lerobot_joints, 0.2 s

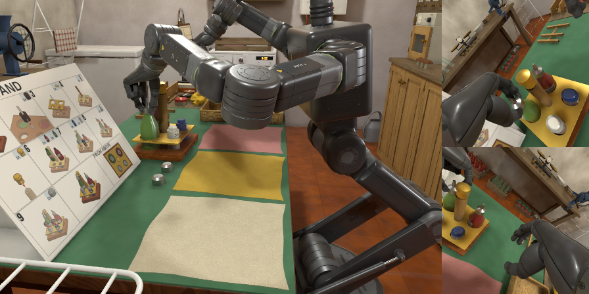R joints 130 32 -96 126 82 -91 102, 420 -80 192, 0 0 -100, 99 -17 0, 46, tips 15 16 124, 24 77 126, 6 77 125, -10 40 66, -22 39 59. L joints 92 45 -70 103 82 -66 14, 541 113 136, 1 -8 -100, -72 69 -6, 17, tips 13 -31 124, 23 -63 125, 6 -63 125, -10 -43 56, -22 -42 51. Torso joints 193. Base. Camera 365 1066 385, -2 -93 -36, -100 3 0
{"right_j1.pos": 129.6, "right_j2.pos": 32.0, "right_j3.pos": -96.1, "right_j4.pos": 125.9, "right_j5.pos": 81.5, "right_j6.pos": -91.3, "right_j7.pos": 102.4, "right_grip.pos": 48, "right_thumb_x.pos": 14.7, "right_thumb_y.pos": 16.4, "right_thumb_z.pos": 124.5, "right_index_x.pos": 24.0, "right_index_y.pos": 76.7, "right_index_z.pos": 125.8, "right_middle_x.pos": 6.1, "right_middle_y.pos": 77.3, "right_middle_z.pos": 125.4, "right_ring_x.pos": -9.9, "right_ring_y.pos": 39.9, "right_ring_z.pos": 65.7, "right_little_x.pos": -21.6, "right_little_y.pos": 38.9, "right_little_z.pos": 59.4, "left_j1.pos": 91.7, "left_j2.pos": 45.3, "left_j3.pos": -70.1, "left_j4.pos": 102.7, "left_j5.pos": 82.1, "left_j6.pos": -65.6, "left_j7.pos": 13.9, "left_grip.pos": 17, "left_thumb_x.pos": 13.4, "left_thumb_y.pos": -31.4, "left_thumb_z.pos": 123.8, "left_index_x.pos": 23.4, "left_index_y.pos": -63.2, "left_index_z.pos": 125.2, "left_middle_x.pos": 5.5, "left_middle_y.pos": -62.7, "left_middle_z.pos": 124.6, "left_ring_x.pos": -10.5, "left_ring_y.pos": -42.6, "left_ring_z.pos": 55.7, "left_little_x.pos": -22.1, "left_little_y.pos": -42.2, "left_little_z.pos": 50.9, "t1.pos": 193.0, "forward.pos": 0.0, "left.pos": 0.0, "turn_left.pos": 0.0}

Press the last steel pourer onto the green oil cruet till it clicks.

{"right_j1.pos": 129.6, "right_j2.pos": 31.9, "right_j3.pos": -96.1, "right_j4.pos": 125.8, "right_j5.pos": 81.5, "right_j6.pos": -91.3, "right_j7.pos": 102.3, "right_grip.pos": 48, "right_thumb_x.pos": 14.8, "right_thumb_y.pos": 16.5, "right_thumb_z.pos": 124.5, "right_index_x.pos": 23.9, "right_index_y.pos": 76.3, "right_index_z.pos": 125.8, "right_middle_x.pos": 6.1, "right_middle_y.pos": 77.3, "right_middle_z.pos": 125.4, "right_ring_x.pos": -9.9, "right_ring_y.pos": 40.6, "right_ring_z.pos": 65.4, "right_little_x.pos": -21.0, "right_little_y.pos": 39.7, "right_little_z.pos": 58.6, "left_j1.pos": 91.4, "left_j2.pos": 45.3, "left_j3.pos": -70.2, "left_j4.pos": 102.8, "left_j5.pos": 81.9, "left_j6.pos": -65.4, "left_j7.pos": 13.8, "left_grip.pos": 2, "left_thumb_x.pos": 16.0, "left_thumb_y.pos": -56.5, "left_thumb_z.pos": 114.0, "left_index_x.pos": 21.0, "left_index_y.pos": -47.8, "left_index_z.pos": 119.5, "left_middle_x.pos": 5.3, "left_middle_y.pos": -52.0, "left_middle_z.pos": 119.8, "left_ring_x.pos": -9.8, "left_ring_y.pos": -42.3, "left_ring_z.pos": 55.9, "left_little_x.pos": -21.5, "left_little_y.pos": -41.9, "left_little_z.pos": 51.3, "t1.pos": 192.9, "forward.pos": 0.0, "left.pos": 0.0, "turn_left.pos": 0.0}
